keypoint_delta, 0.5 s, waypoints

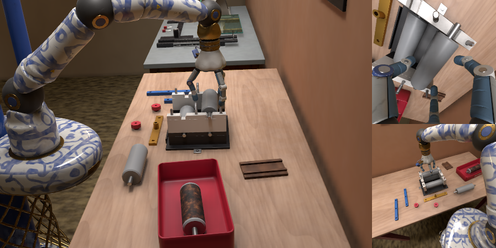R 50 500 1195, 0 100 -2, 100 0 -4, 88, tips 0 -50 147, 45 27 147, -46 27 147. Base. Camera 627, -3 44 90, 100 6 0

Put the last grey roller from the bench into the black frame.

R448450451505501499495501500t500500499i497498500m503498500
